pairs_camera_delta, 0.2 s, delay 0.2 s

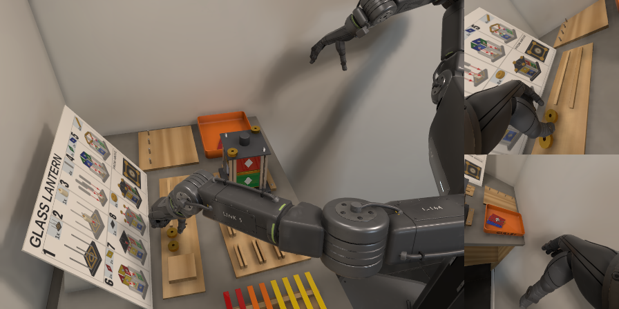R 286 -271 1022, 1 77 63, -85 -33 42, 81, tips 13 -10 103, 18 89 104, 3 90 105, -11 90 102, -24 88 86. L -145 170 820, 0 77 64, 86 32 -39, 22, tips 12 -15 104, 13 -64 105, 5 -36 62, -8 -34 55, -18 -33 50. Base. Camera 695, -1 -77 -64

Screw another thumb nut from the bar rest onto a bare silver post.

R: position x=+0 y=+0 z=+0 | L: position x=+0 y=+14 z=+13 rotation rx=+0.0 ry=+0.0 rz=+0.0 grip=+1 thumb thumb_x=+0 thumb_y=+1 thumb_z=+0 middle middle_x=+0 middle_y=+0 middle_z=+0 ring ring_x=+0 ring_y=+0 ring_z=-1 little little_x=+0 little_y=+0 little_z=-1
